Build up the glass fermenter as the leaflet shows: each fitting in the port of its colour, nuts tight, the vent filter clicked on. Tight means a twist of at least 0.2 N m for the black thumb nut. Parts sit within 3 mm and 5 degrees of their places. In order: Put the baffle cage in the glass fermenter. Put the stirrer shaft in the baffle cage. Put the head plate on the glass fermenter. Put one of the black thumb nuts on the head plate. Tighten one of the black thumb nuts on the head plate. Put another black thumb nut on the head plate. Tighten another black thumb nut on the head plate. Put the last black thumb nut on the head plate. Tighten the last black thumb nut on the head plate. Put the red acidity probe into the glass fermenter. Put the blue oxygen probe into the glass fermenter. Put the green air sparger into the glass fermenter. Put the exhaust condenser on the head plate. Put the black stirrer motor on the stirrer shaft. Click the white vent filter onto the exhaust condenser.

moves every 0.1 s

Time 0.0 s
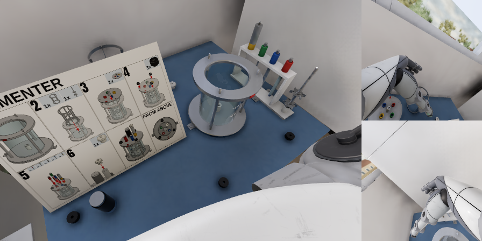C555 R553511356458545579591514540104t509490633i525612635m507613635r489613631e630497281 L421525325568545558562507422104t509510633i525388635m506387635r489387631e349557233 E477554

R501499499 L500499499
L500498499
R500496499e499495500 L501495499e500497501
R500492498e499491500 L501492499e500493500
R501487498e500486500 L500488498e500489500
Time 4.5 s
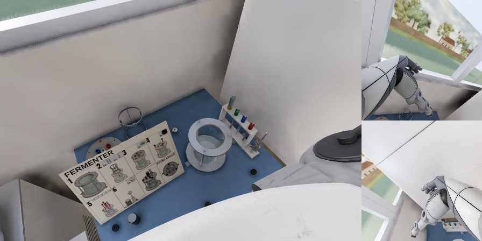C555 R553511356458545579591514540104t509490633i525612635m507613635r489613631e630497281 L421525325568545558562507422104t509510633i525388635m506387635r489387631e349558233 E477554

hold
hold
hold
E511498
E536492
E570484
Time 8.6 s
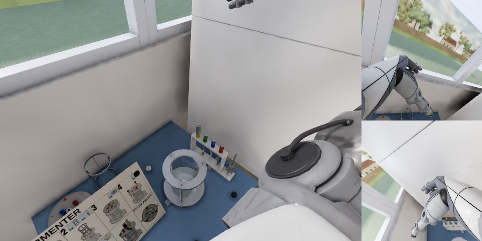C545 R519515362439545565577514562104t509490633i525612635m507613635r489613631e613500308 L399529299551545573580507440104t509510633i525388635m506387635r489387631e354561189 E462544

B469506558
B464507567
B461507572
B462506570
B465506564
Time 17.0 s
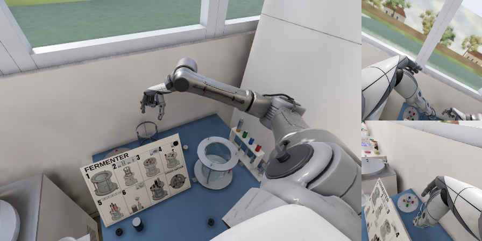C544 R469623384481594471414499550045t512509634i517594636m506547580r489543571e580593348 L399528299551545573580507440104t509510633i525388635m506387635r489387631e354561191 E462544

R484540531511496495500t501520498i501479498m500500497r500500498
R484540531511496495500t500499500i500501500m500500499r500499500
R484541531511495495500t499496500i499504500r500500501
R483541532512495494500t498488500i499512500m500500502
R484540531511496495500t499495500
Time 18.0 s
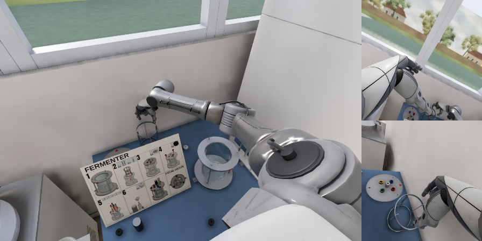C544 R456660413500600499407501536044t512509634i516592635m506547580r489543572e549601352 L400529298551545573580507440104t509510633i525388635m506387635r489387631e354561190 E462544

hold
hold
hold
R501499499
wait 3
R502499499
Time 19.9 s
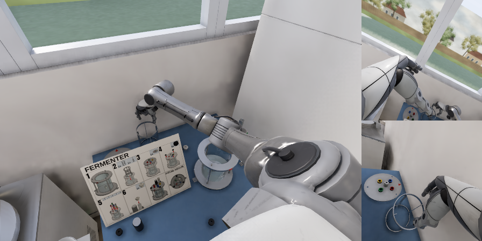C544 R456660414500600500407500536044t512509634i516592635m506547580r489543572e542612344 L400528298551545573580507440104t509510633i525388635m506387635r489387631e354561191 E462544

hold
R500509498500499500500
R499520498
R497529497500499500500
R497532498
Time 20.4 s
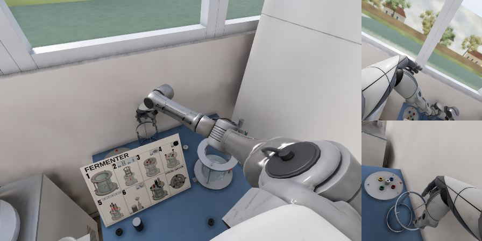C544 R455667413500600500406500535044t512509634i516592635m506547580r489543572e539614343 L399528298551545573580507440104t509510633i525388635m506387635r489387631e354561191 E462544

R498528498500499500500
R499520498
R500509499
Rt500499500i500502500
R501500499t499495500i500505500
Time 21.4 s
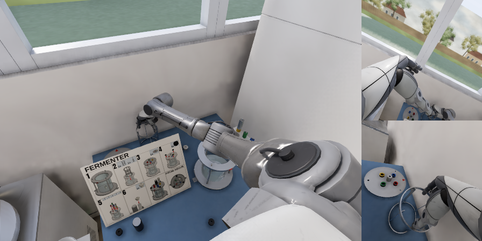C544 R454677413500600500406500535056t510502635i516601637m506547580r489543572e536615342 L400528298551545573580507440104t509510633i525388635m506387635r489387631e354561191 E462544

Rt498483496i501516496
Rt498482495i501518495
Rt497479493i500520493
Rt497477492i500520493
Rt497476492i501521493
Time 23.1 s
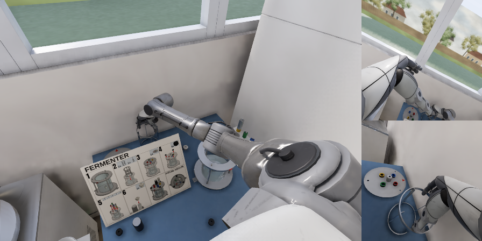C544 R454676413500600500406500534057t510499634i517598636m506547580r489543572e536616341 L400528298551545573580507440104t509510633i525388635m506387635r489387631e354561191 E462544

Ri500518496
Ri500519495
Ri500520495
Rt497478493
hold
Ri500521494
Rt497478493
Ri499522494
Ri499521495
hold
Rt497477493
Ri500521494
hold
Rt497475491i500521494
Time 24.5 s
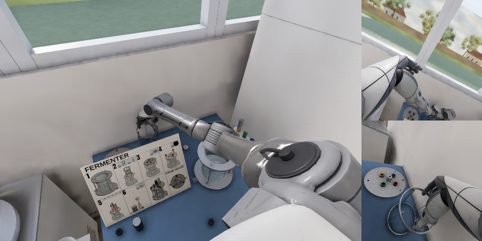C544 R454676413500600500406500534057t510498635i517598636m506547580r489543572e536616342 L400528298551545573580507440104t509510633i525388635m506387635r489387631e354561191 E462544

R502497499t497474490i500521495
R502488499t496473490
R501476499
R500461499t497474490
R501451499
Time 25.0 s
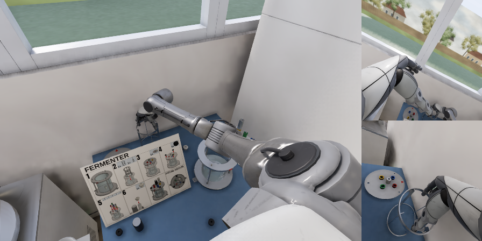C544 R454668413500600500406500535059t510496635i517596637m506547580r489543572e539614343 L400528298551545573580507440104t509510633i525388635m506387635r489387631e354561190 E462544

R501443500t497474489i501524494
R501441500
R500440500t497475491
R500440499i500525494
R500440499t497476491
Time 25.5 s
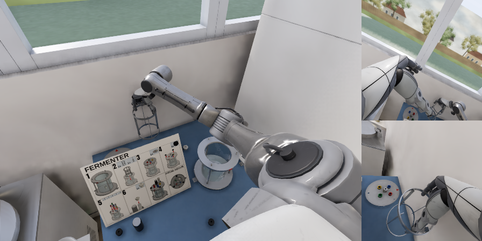C544 R454640413500600500406500535059t510496634i517595637m506547580r489543572e543606349 L400528298551545573580507440104t509510633i525388635m506387635r489387631e354561191 E462544

R502440499500500500500t497475490i500526493
R505440497t497474490i500526493
R510442494i500527493
R519446490i500527493
R529452486t497473489i500527492
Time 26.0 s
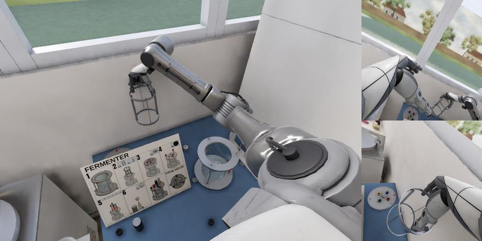C544 R458611411500600501406500535058t510497635i517597637m506547580r489543572e546596355 L400528298551545573580507440104t509510633i525388635m506387635r489387631e354561190 E462544

R539463481t496471488i499527492
R546474478
R551485475t496471488e541504491
R553492475e543506487
R553497474t496470487i500528492e545507483
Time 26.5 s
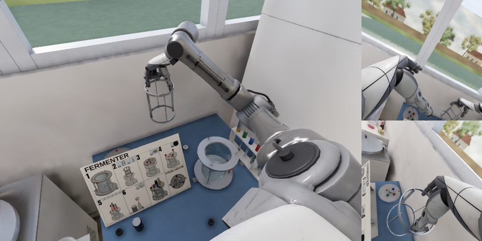C544 R480600400500600501406499535058t510497635i516596637m506547580r489543572e567596352 L400528298551545573580507440104t509510633i525388635m506387635r489387631e354561191 E462544

R553498474t496469487i500527493
R553499474
R553499473t496469486
R552499473t496468486i501529492
R553499473e540504471
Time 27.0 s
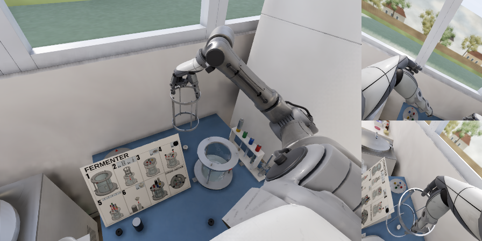C544 R506600387499600501406499535060t509495634i517594637m506547580r489543572e591598339 L399528299551545573580507440104t509510633i525388635m506387635r489387631e353561191 E462544

R553500474t496469486i501532491e537506468
R552501474e534506466
R552505474i500533490e532507463
R550511474
R546522477i500534489
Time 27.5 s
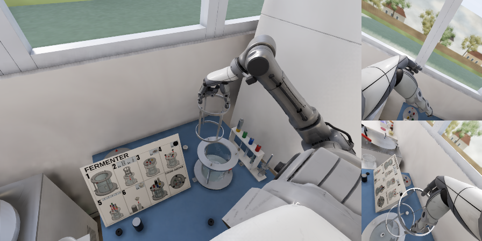C544 R532602375499600501406499535059t509495634i517594637m506547580r489543572e609603319 L399529299551545573580507440104t509510633i525388635m506387635r489387631e353561191 E462544

R539532480
R528540486
R516542491i500532491e501522468
R507535495
R502524497t496467485
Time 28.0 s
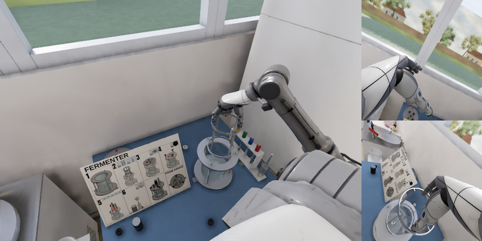C544 R544620369499600500406499535059t510496634i517595636m506547580r489543572e613613301 L399528299551545573580507440104t509510633i525388635m506387635r489387631e353561191 E462544

R500511498
hold
R501499498i500532490
hold
Rt496467484
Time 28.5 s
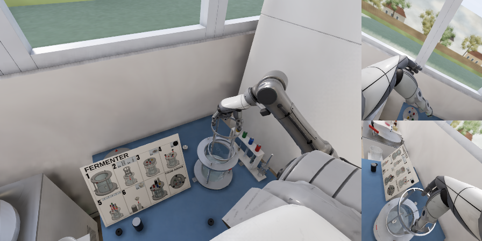C544 R545624368500600500406500535059t509495634i517594636m506547580r489543572e613615299 L399528299551545573580507440104t509510633i525388635m506387635r489387631e353561191 E462544

R500498499i500533491
hold
Rt496468485
Rt496468485
Ri500533490
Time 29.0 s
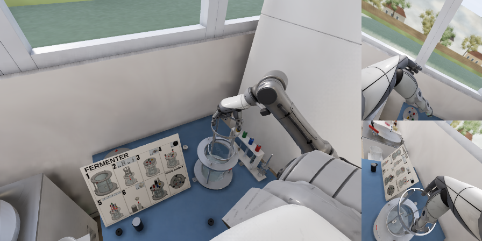C544 R545624369500600500406500535059t510496635i517595637m506547580r489543572e613615299 L399529299551545573580507440104t509510633i525388635m506387635r489387631e353561191 E462544

Ri501533490
hold
hold
Rt496467484
hold
Rt496466484i500534490
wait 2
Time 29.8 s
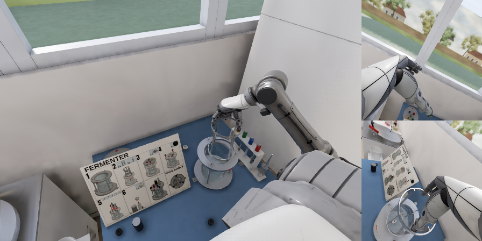C544 R545624369500600500406500535059t510496635i517595637m506547580r489543572e613615299 L399529299551545573580507440104t509510633i525388635m506387635r489387631e353561191 E462544

Rt496465483i500535488
Ri500536487
hold
Rt496466483i500536489
hold
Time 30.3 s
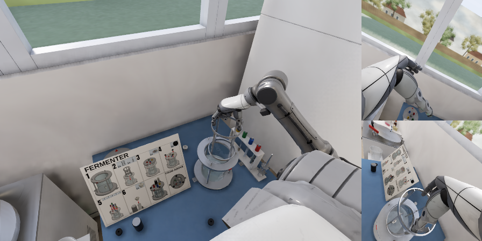C544 R545624369500600500406500535059t509495634i517594636m506547580r489543572e613615299 L399529299551545573580507440104t509510633i525388635m506387635r489387631e353561191 E462544

hold
Rt496465482
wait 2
Rt496465483
hold
R500500499t496466483i501535489
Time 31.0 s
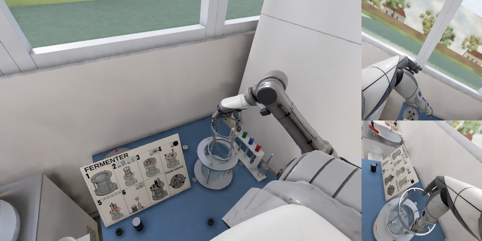C544 R545624369500600500406500535059t510496635i517595636m506547580r489543572e613615299 L399529299551545573580507440104t509510633i525388635m506387635r489387631e353561191 E462544

R498506500501501501500t496465483i501535489
R497511502
R496514502501501502500i501535490
R497514502
R499513500i501535489
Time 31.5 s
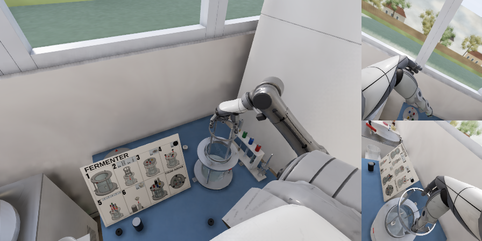C544 R543630370498600501407498536059t509495635i517595637m506547580r489543572e611618296 L399529299551545573580507440104t509510633i525388635m506387635r489387631e353561191 E462544

R500514499501500500500i501537487
R500520498i500538486
R500527498t496466484i500537488e492513489
R500533498e490515487
R500536499i500535489
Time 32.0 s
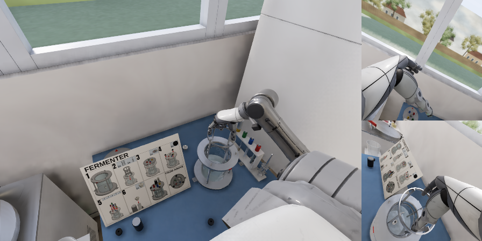C544 R543642370498600501407498536058t510497635i517596636m506547580r489543572e608623291 L399528299551545573580507440104t509510633i525388635m506387635r489387631e353561191 E462544

R500538499i500535488
R500538499t495464483
R501538498i500534489
R501536498t496463482e488512489
R500533498
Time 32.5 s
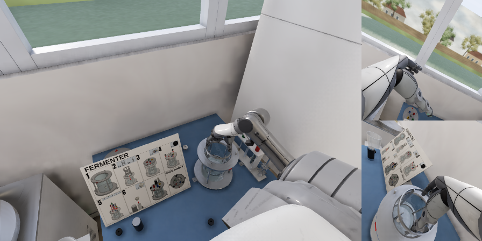C544 R543661370498600501407497536059t510496635i517595636m506547580r489543572e604628285 L399528299551545573580507440104t509510633i525388635m506387635r489387631e353561191 E462544

R500527499i501535490
R500519499t496464482i501535490
R501511499
R501504499i501538487
hold
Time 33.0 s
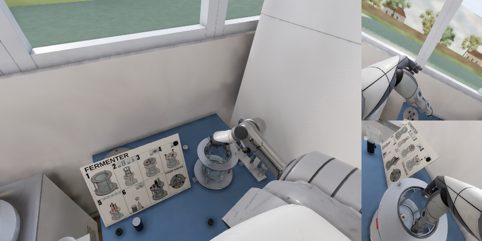C544 R543672370497600502407497536060t509494634i517594637m506547580r489543572e601631283 L399528299551545573580507440104t509510633i525388635m506387635r489387631e353561191 E462544

Ri500539486
Ri500539487
Ri500538488
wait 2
Rt498489496i499511498
Rt500500499i499503499
Rt501506499i499501499
Rt502509499i500500499
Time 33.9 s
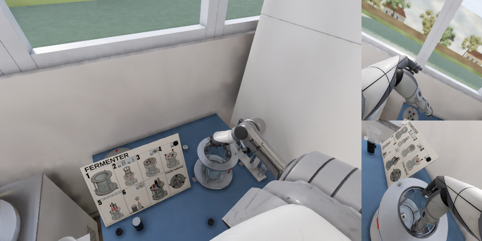C544 R543672370498600502407497536058t510497634i516595636m506547580r489543572e601631283 L399529299551545573580507440104t509510633i525388635m506387635r489387631e353561192 E462544

R500500499t502510500
Rt500504501i501495500r500500499
Rt501520500i502479499m500500497r500500497
Rt501502500i500501500m501500500r500500499
R501496499t500501499i499506500m500500501r500500501
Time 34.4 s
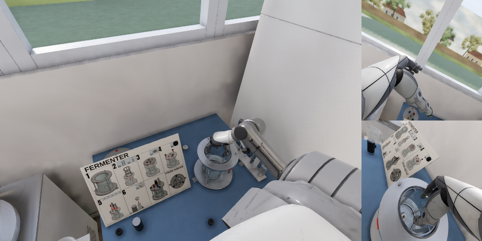C544 R543672370498600502407497536035t512513635i517582635m506547579r489544570e601631283 L399528299551545573580507440104t509510633i525388635m506387635r489387631e353561191 E462544

R501489499m500500502
R500481499r500500501
R500474499t500499500
R501472500
R501476499
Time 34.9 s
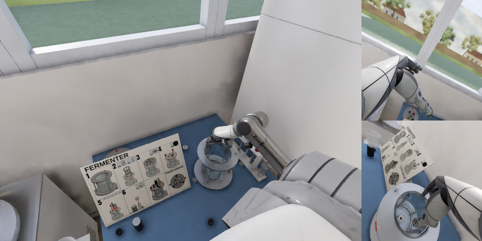C544 R543663370498600502407497536045t512508634i516593635m507547581r489544572e604628285 L399528299551545573580507440104t509510633i525388635m506387635r489387631e353561191 E462544

R500484499
hold
hold
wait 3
Rt500499500i501502500m500500502
Rt499494501i503508501m499503519
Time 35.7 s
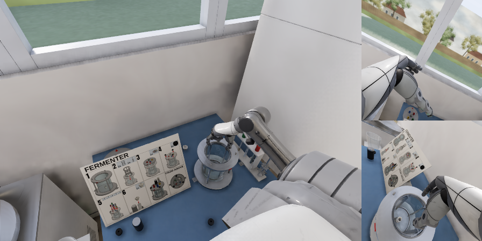C544 R543659370498600502407497536046t512508634i516593635m507547581r489544572e605627286 L399528299551545573580507440104t509510633i525388635m506387635r489387631e353561191 E462544

Rt498487500i506514500m498520541
Rt498484500i506515500m499546550
Rt498488498i506508499m501557535
Rt499494499i504506499m502541515
Rm502526501
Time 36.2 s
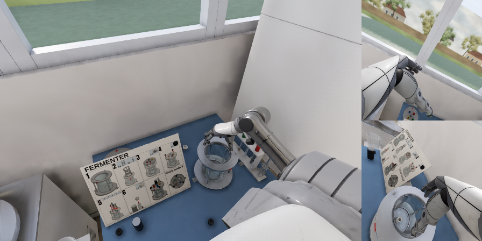C544 R543659370498600502407497536095t509491633i524610635m506596636r489544572e605627286 L399528299551545573580507440104t509510633i525388635m506387635r489387631e353561191 E462544

hold
R501498499
R506493498500501500500e500500499
R514486497500503500500t500503501i500497501m500499500
R528485495500506500500t501506501i500494501m500495500
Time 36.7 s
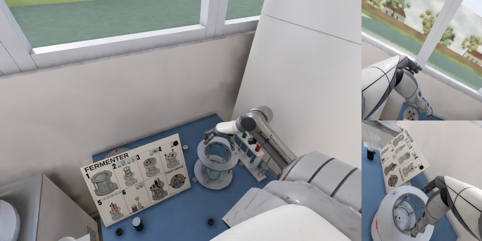C544 R546657370498600502407497537104t509491633i525612635m507613635r489544572e606627285 L399529299551545573580507440104t509510633i525388635m506387635r489387631e353561191 E462544

R543488493500509500500t501509500i500491500m500491500
R552494491499511500500t502510500i500490500m500489500
R554497491499512500500t502509499i500490499m500489500
R555499492499512499500t502509500i500490500m500489500e511493474
R555501491499511499500t502510500i500489500m500489500
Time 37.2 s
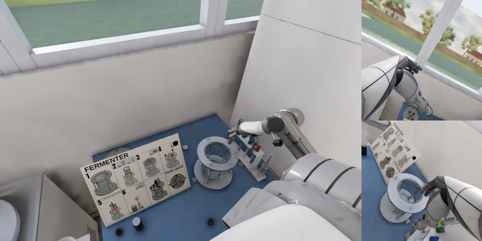C544 R570653366498600501416498554076t511505634i525596635m507598635r489544572e614622272 L399528299551545573580507440104t509510633i525388635m506387635r489387631e353561192 E462544

R554502491499511499500t502511500i500489500m500489500
R555501491500512499500t502511500i500489500m500489500
R553501491500512499500t502511500i500489500m500489500
R550500491500511499500t502510500i500489500m500489500
R540500493499508499500t501509500i500489500m500489500
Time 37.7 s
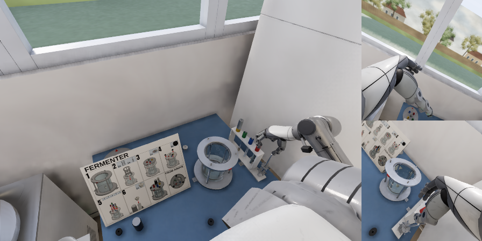C544 R598654362499600501429499570042t514521634i525579635m507580635r489544572e618617260 L399528299551545573580507440104t509510633i525388635m506387635r489387631e353561192 E462544

R528500495499506499500t501508500i500493500m500490500
R515500497t501508500i500495500m500495500
Rt500502500i500497500m500496500
R501499499t500502500
hold
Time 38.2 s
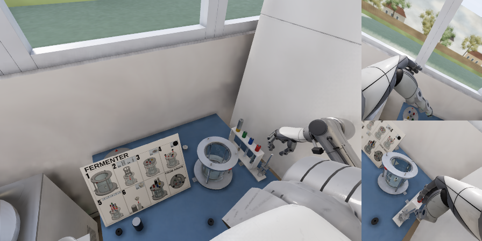C544 R606655361499600500432500574025t515529634i525570635m507570635r489544572e620615259 L399529299551545573580507440104t509510633i525388635m506387635r489387631e353561192 E462544

Rt501510498i500495499m500495498r500500498
Rt500501500i500499500m499500500r500500499
Rt500502500i500498500m500499500
Rt499497501i500502500m500503501r500500501
hold
R499499499
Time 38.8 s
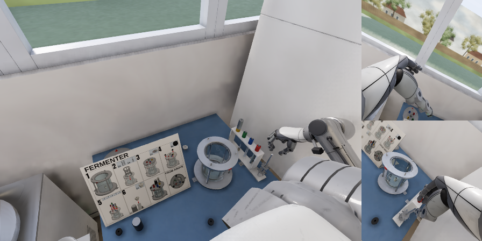C544 R606655361500600500432500574021t516532634i525569635m507570635r489544571e620615259 L399529299551545573580507440104t509510633i525388635m506387635r489387631e353561192 E462544

hold
hold
R500500499
hold
R501503500e496505501
R502512502501501499500
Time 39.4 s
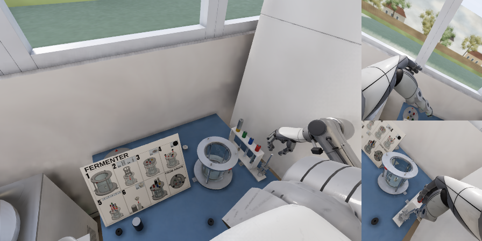C544 R605655361500600500432500574021t516532634i525569635m507570635r489544571e619616259 L399529299551545573580507440104t509510633i525388635m506387635r489387631e353561192 E462544

R502521504
R502526503
R501526502
R501522500
R501517499t500502500i500499500m500497500
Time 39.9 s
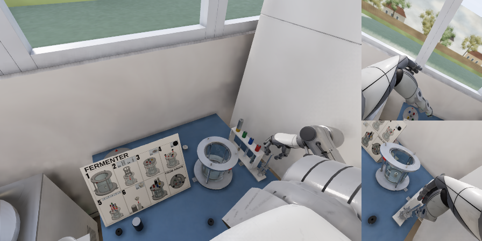C544 R606667363500600500433500574021t516532634i525569635m507570635r489544571e615620260 L399528299551545573580507440104t509510633i525388635m506387635r489387631e353561192 E462544

R500509498t501504500i500497500m500495500
hold
Rt501504500i500497500m500495500
R500499499t500503500i500497500m500495500
Rt500503500i500497500m500495500
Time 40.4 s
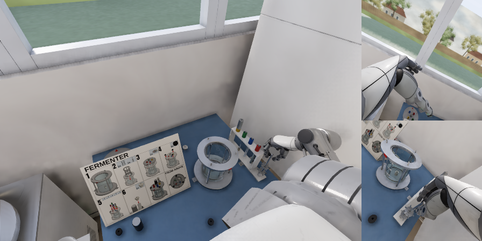C544 R606670363500600500433500574011t516537634i525566635m507563635r489544571e614621260 L399528299551545573580507440104t509510633i525388635m506387635r489387631e353561192 E462544

Rt500503500i500497500m500495500
Rt500503500i500496500m500495500
Rt500503501m500495500
Rt500503501i500496501m500496500
Rt501504500i500496500
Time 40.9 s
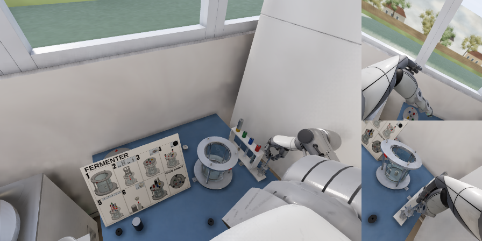C544 R606670363500600500433500574001t517541635i525561635m507556636r489544571e614621260 L399528299551545573580507440104t509510633i525388635m506387635r489387631e353561192 E462544

Rt501505500i500495500
Rt501504499i500498499m500498499
Rt501507498i499497499m500497499r500500498
Rr500500497
Rt501507498i499495499m500496499r500500497
Rr500500497
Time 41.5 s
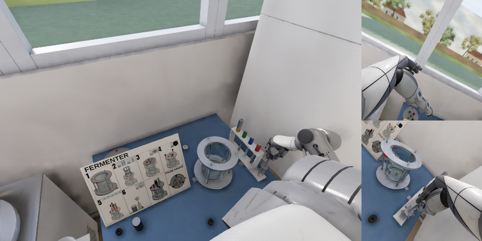C544 R606670363500600500433500574000t517544635i526560636m507553635r489544569e614621260 L399528299551545573580507440104t509510633i525388635m506387635r489387631e353561192 E462544

R500496499r500500497
R500488499
R501478499r500501498
R501469499
R500460499e511488503
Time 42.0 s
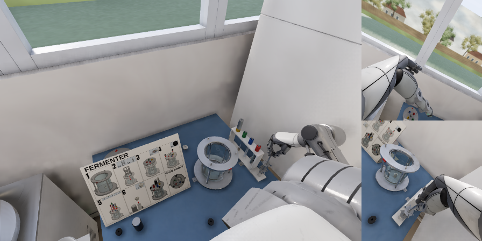C544 R606662363501600501433500574000t517544635i526559636m507552635r489544565e617618260 L399528299551545573580507440104t509510633i525388635m506387635r489387631e353561192 E462544

R500453499e513486504
R500447499e515482506
R500444499
R497443500500499501500
R491444500500496501500
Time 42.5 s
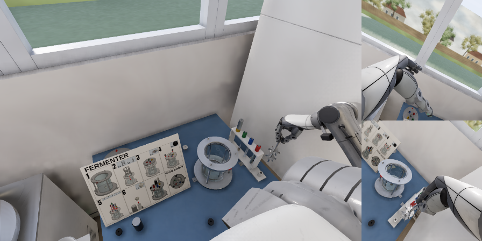C544 R605636363501600501433500574000t517545635i526559636m507551635r489545565e624609262 L399529299551545573580507440104t509510633i525388635m506387635r489387631e353562192 E462544

R483446501499493500500
R471452502499490500500
R461461504500487501500
R452471505500484501500
R447482505500481501500e499493538
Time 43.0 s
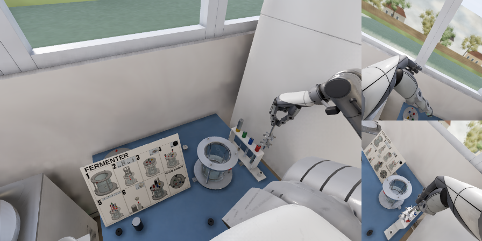C544 R590614365501600501420500560000t518545635i526559636m507551635r489545565e630599275 L399529299551545573580507440104t509510633i525388635m506387635r489387631e353562192 E462544

R444491505500480501500e495496540
R443496505500480501500e493497540
R442497505500480501500e491495543
R443500505500481501500
R444506505500481501500
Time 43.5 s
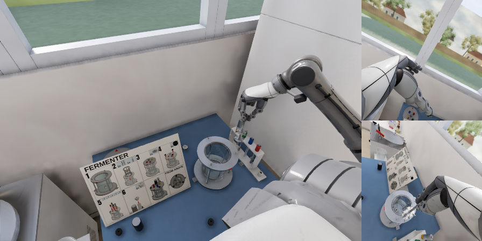C544 R561612368501600500404501529000t518545635i526559636m507551635r489545565e627596295 L399528299551545573580507440104t509510633i525388635m506387635r489387631e353561191 E462544

R451517504500483501500
R466533503501488501500
R481547501501493501500
R492554499
R499555499
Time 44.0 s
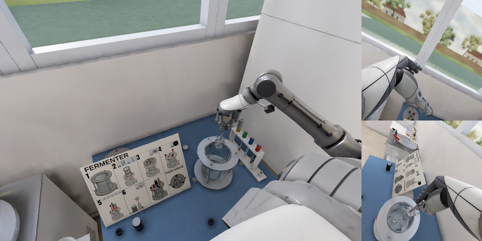C544 R546630370501600500401501510000t518545635i526559636m507551635r489545565e621601302 L399528299551545573580507440104t509510633i525388635m506387635r489387631e353561191 E462544

R501552498e489526485
R500547499
R499539499
R499530499
R500521498
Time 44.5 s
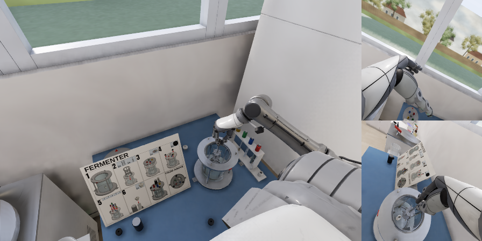C544 R546651370500600500401500510000t518545635i526559636m507551635r489545565e617611297 L399528299551545573580507440104t509510633i525388635m506387635r489387631e353561191 E462544

R501514498
hold
R500501499
hold
hold
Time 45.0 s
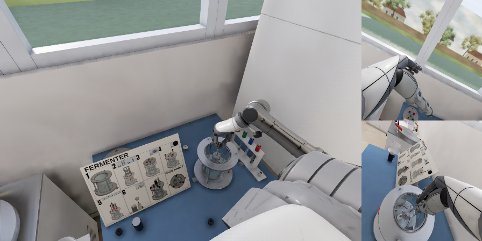C544 R545657370500600500401500510000t518545635i526559636m507551635r489545565e616613296 L399528299551545573580507440104t509510633i525388635m506387635r489387631e353561191 E462544

hold
hold
R501498500497500501500
R501497501495500501500
R500496502494500501500
